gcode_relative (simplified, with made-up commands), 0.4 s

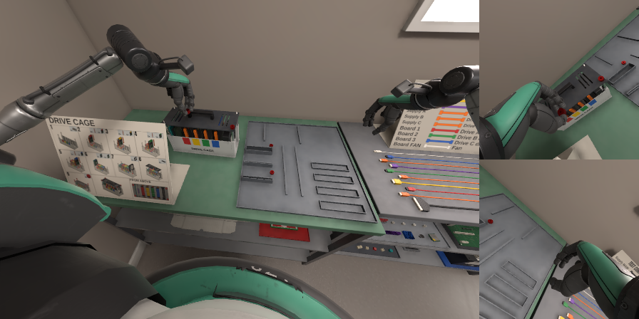R 609 -274 236, 0 -1 -100, 96 27 -1, 28, tips 15 25 124, 24 68 125, 7 68 125, -10 40 66, -21 39 60. L 476 320 279, 0 1 -100, -100 -6 0, 10, tips 15 -33 124, 24 -58 125, 6 -58 125, -11 -42 56, -22 -42 51. Base. Head 17 49. Camera 86 22 571, 61 19 -77, 28 -96 -1

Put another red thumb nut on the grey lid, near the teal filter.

T2 G91 G1 X16.0 Y96.2 Z-15.1 A0.1 B-0.1 C4.5 S0.0
